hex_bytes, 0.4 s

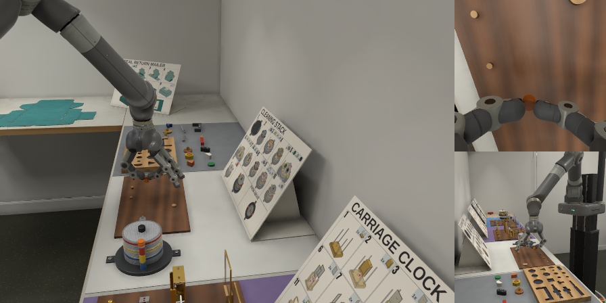R -252 546 1083, 0 100 1, 100 0 -5, 8, tips 0 -18 158, 30 108 170, 0 13 160, -30 105 171. Base. Camera 613, 1 38 92, 100 -2 0

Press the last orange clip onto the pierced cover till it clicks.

2F5923730800800800FFF80080C7F78007C881C8008008008007C181F800800800
